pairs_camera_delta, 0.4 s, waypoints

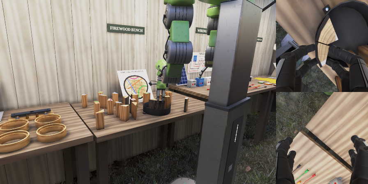R 617 -129 1510, -2 97 24, -97 -7 21, 126, tips 18 -74 147, 18 74 147, -18 74 147, -18 -74 147. L 164 62 1274, -3 96 26, 7 -26 96, 25, tips 19 20 146, 18 -21 146, -18 -15 146, -18 14 146. Base. Camera 484, 2 -97 -25

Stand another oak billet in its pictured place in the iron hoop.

R: position x=+0 y=+0 z=+0 index index_x=+0 index_y=+0 index_z=+0 middle middle_x=+0 middle_y=+0 middle_z=+0 ring ring_x=+0 ring_y=+0 ring_z=+0 | L: position x=+0 y=+0 z=+0 rotation rx=+0.0 ry=+0.0 rz=+0.1 grip=+7 thumb thumb_x=+0 thumb_y=+3 thumb_z=+0 index index_x=+0 index_y=-3 index_z=+0 middle middle_x=+0 middle_y=-4 middle_z=+1 ring ring_x=+0 ring_y=+3 ring_z=+1 | base forward=+0 left=+0 turn_left=+0.0
